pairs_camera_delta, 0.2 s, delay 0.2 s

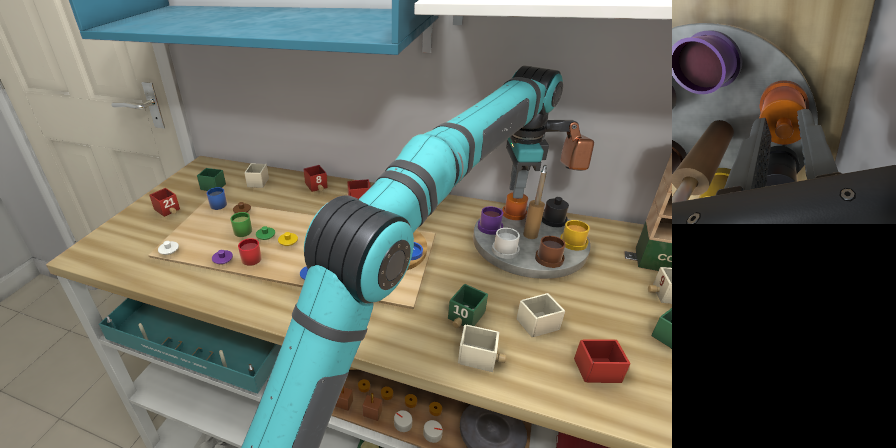R 403 -79 1043, 6 82 56, 10 -57 82, 25. Camera 641, -6 -82 -57

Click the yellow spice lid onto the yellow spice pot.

position x=-95 y=-4 z=+9 grip=+3
